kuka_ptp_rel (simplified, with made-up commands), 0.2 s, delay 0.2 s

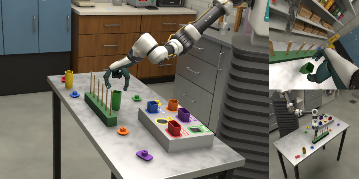R joints 17 40 76 1 -91 81, 411 -616 105, 0 0 -100, -3 -100 0, 56, tips 15 11 125, 24 82 125, 6 82 125, -10 40 66, -22 39 60. Torso joints 459. Base. Camera 1763 -251 641, -91 -19 -36, -24 97 7

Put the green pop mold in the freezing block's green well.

PTP_REL {A1 -0.04, A2 -1.06, A3 -2.14, A4 -1.02, A5 2.17, A6 0.37}
GRIP(46.6)
SET_index({index_x 0.0, index_y -0.7, index_z 0.0})
SET_middle({middle_x 0.0, middle_y 0.3, middle_z 0.0})
SET_ring({ring_x 0.0, ring_y 0.0, ring_z -0.2})
